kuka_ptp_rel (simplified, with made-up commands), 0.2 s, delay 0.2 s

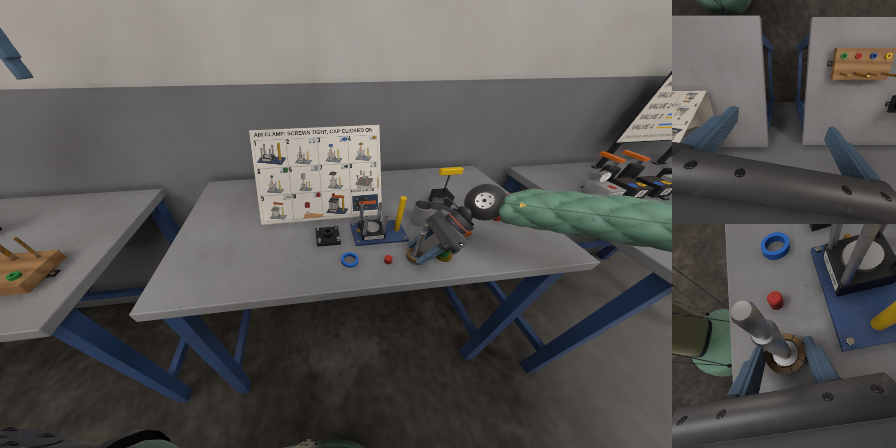R joints 96 63 -108 124 -61 52 -58, 593 -173 26, -15 62 -77, 97 23 0, 48. L joints 12 121 3 99 123 -99 9, 546 656 448, 0 0 -100, 0 100 0, 110. Torso joints 568. Base. Camera 143 10 497, 76 8 -65, 10 -99 0

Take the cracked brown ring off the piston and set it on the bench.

R: PTP_REL {A1 1.67, A2 0.56, A3 1.79, A4 0.60, A5 1.45, A6 2.17, A7 1.35}
R: GRIP(39.0)
L: PTP_REL {A1 0.08, A2 -0.02, A3 -0.04, A4 0.03, A5 -0.01, A6 -0.02, A7 0.00}
